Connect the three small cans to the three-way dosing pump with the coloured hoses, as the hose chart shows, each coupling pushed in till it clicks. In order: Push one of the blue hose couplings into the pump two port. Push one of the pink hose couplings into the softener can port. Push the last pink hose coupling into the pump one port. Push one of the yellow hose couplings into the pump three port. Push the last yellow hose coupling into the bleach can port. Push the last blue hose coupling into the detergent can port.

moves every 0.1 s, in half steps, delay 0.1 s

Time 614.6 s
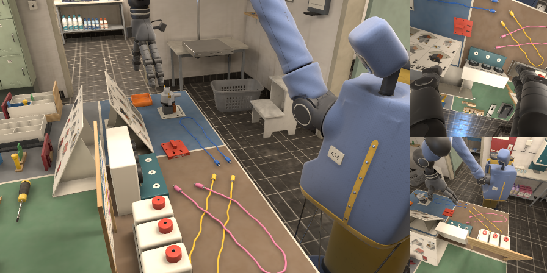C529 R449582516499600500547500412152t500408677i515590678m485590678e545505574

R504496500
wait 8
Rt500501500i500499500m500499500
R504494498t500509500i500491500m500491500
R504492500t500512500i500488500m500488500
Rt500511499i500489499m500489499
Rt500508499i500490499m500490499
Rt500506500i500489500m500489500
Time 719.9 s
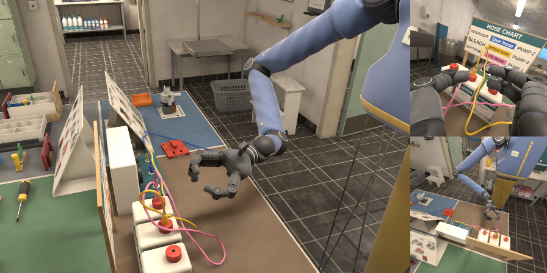C529 R492631428424503435438466571034t500471659i515528660m485527660e559605586

R526506559558468541500e508388591
R528508558556468543500e513392581
R526508559556468548500e516396573
R523508558556466548500
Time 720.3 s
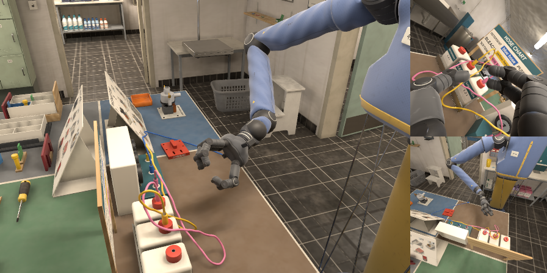C529 R498633441437511423444424534034t500471659i515528660m485527660e561583604

R523508558555466546500
R522508560553464545500
R522508560550462543500
R522508560550460543500
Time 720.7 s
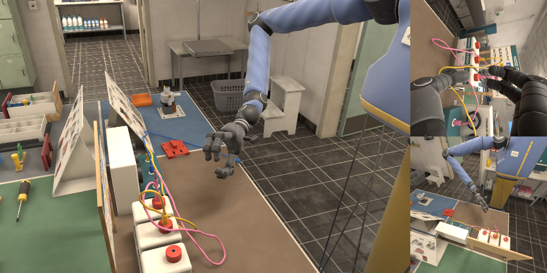C529 R504636453451524416472405489034t500471659i515528660m485527660e566564617

R522508560550460543500
R522508560547458542500
R522510560546458538500
R522512560544456537500
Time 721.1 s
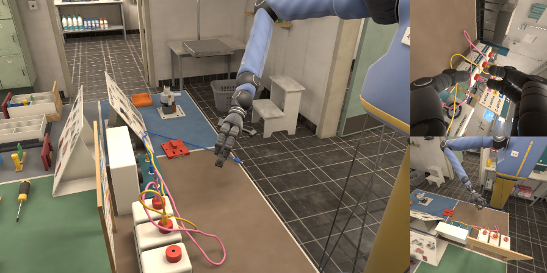C529 R509638466465541416511413453034t500471659i515528660m485527660e573549625

R522510560544454537500
R520510561544454537500
R520510561541452536500
R523512562540450532500
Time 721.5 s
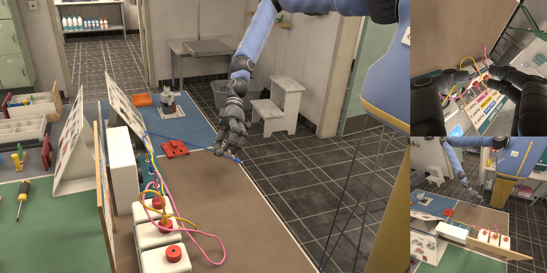C529 R514641480477559422551439439034t500471659i515528660m485527660e579539630

R523512562539448530500
R523512562536446529500
R520514561536444527500
R521516558535444526500
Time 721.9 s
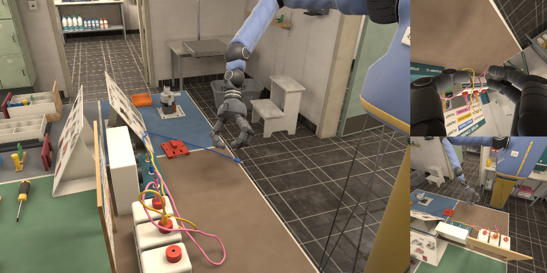C529 R519645494490574434583470453034t500471659i515528660m485527660e583534632

R521516558534442524500
R522518560534442522500e483492494
R520520561532440518500
R520520561531436516500
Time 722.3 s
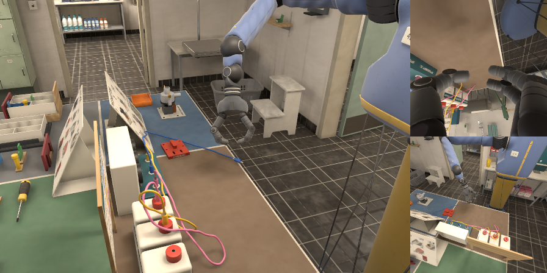C529 R524649507499587450599493487034t500471659i515528660m485527660e582532631

R521524558529436515500
R521526556529438515500
R521526552529438515500
R519528546530438517500
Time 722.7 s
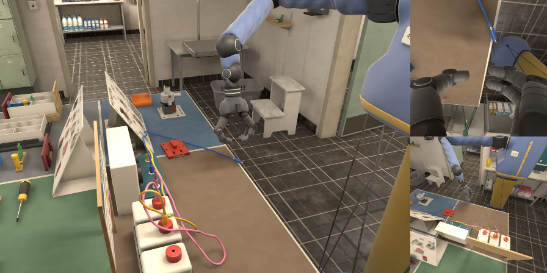C529 R529655520507595471594503534034t500471659i515528660m485527660e577533629

R518532542530438517500
R516536539530440517500
R515536531526450514500
R512534521519466510500
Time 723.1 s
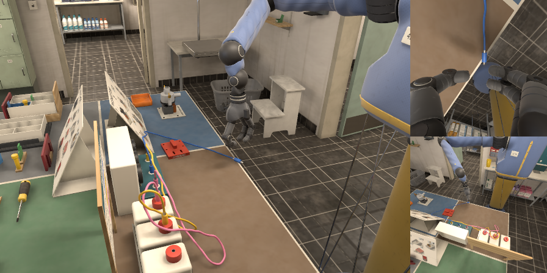C529 R532663529503600493570503572034t500471659i515528660m485527660e572536626

R506528511511482507500
R504520505505492502500
R503510501
R502504499
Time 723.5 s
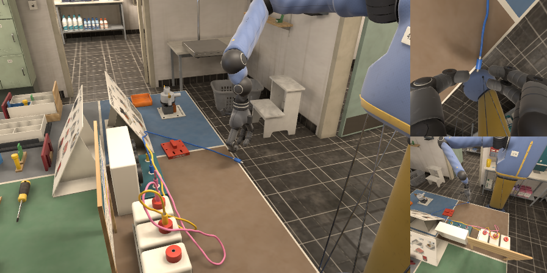C529 R534669532500600500560500580034t500471659i515528660m485527660e569540624

hold
hold
hold
R500508500
R497522503t500504498i500496499m500496499e497500499
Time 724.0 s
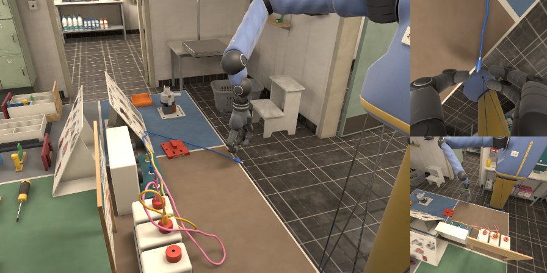C529 R533669532500600500560500580034t500471659i515528660m485527660e568540624

R496536508t500503500i500497500m500497500
R494544507501498502500t500504498i500497499m500496498
R498544505t500510496i500492497m500491497
R500540504t500499500i500499500m500499500
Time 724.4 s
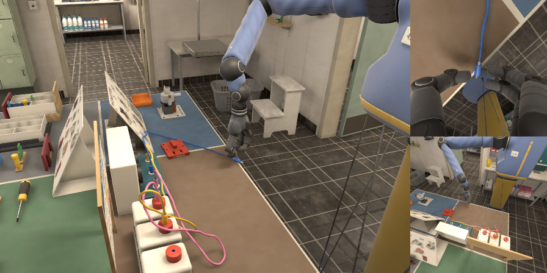C529 R532677534500600500560500580027t500475658i515525659m485524660e567542623

R501534502t500504499i500495499m500495499
R500526500t500496503i500502502m500503502
R502518499
R502512499
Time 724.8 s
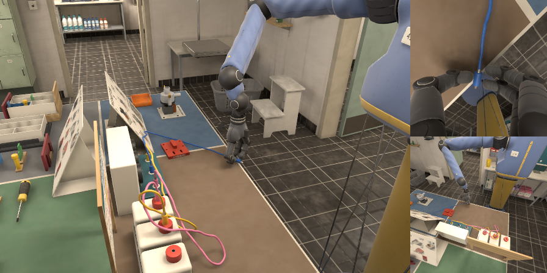C529 R531685535500600500559500581019t500478657i515521658m485520658e565545621

R504504499
R504502499
Ri500501501
hold
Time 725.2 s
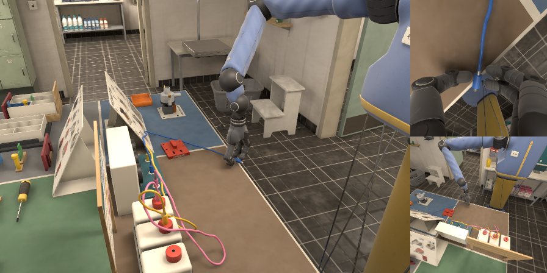C529 R531687535500600500559500580024t500476658i515522659m485523660e566546621

Rt500504501i500497501m500496500
Ri500496501m500495500
R502502499499498498500t500504501m500495500
Rt500503501i500496501m500495500
R504502499500500500500i500496501m500495500
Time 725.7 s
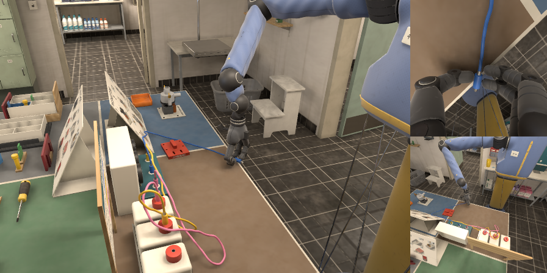C529 R531687535500600500559500581015t500480658i515519659m485518660e566546621

R504502499t500502501i500496501m500495500
Rt500498501i500496501m500501500
Ri500496501m500501500
Ri500496501
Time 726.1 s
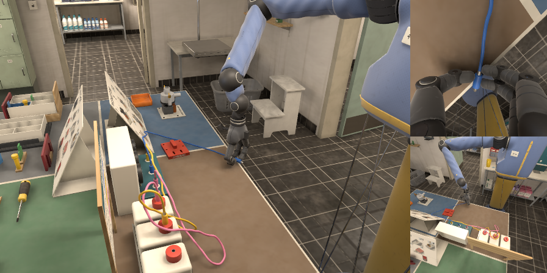C529 R531687535500600500559500581011t500481658i515514660m485515660e566546622

Ri500496501
Rt500503499i500499499m500497498
Rt500510496i500494497m500491496
Rt500516492i500489494m500486493
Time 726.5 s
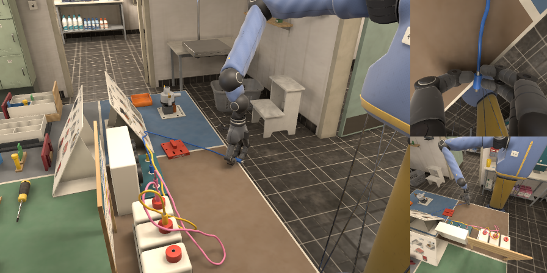C529 R531687535500600500559500581010t500481658i515512659m485515660e566546622

Rt500517490i500487493m500486492
Rt500517491m500486493
hold
Ri500487494
Rm500485493
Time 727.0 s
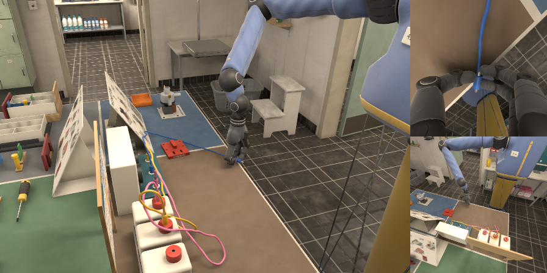C529 R531687535500600500559500581006t500484657i515511659m485514659e566546621

hold
R503498497
R503486497
R501468497
R500446500492502496500
R500428500486504492500t500513493i500489494m500488494
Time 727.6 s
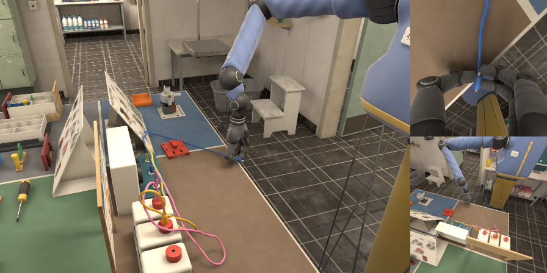C529 R531684535500600500559500581006t500484657i515511660m485514660e566545622

R497410499479506489500t500514493i500488494m500487494
R495398498475506484500t500516491i500486493m500485492
R492392496472506482500t500518489i500485491m500484491
R489390493470506483500i500485491
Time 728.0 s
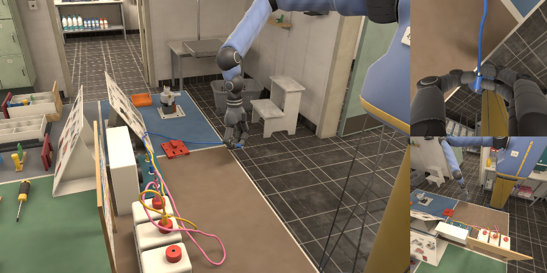C529 R531666534507599486562507578006t500484658i515511660m485514660e576535629

R490390491469504486500
R489388487468502488500
R489390483468502488500
R487394477471502489500
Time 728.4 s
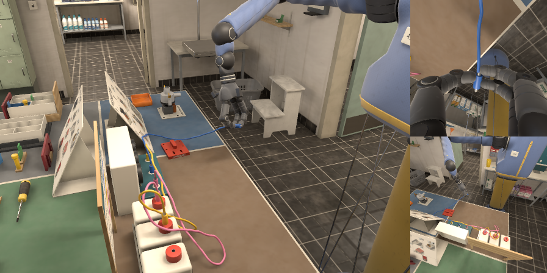C529 R529643532515592464566517573006t500484658i515511660m485514660e588527634

R486396469471498491500
R486398461474492493500
R483404449477488496500
R483410436478486497500
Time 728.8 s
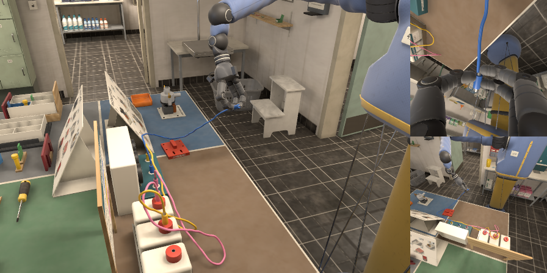C529 R526621526521582447566528570006t500484658i515511660m485514660e592524636

R484424423482482496500
R485438412485480499500e432508472
R484452399492478503500e414506457
R485460388498474507500
